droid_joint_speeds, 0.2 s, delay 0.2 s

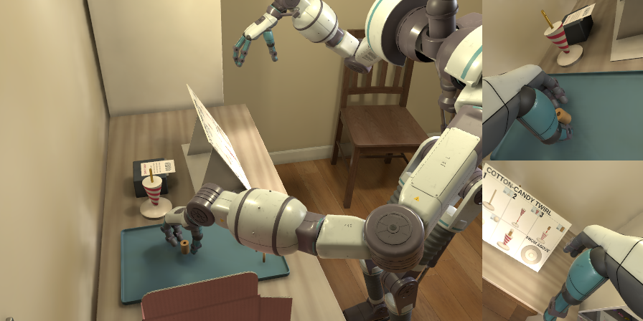R joints -9 49 59 132 70 -93 4, 389 -568 1105, 0 0 -100, 100 0 0, 119, tips 21 -14 152, 30 130 154, 6 130 155. L joints 76 29 -73 77 69 -47 -10, 801 12 814, 1 0 -100, -60 80 0, 45, tips 21 -25 153, 33 -90 155, 9 -90 154. Torso joints 512. Base. Camera 915 956 1759, -24 -79 -57, -96 29 0

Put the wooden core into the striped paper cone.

[0.00, 0.00, 0.00, 0.00, 0.00, 0.00, 0.00, 0.00, 0.000, 0.000, 0.000, 0.000, 0.000, 0.000, 0.000, 0.000, 0.000, 0.00, 0.00, 0.00, 0.00, 0.00, 0.00, 0.00, 0.74, 0.001, -0.008, 0.000, 0.000, 0.022, 0.000, 0.000, 0.018, 0.000, 0.000, 0.000, 0.000, 0.00]
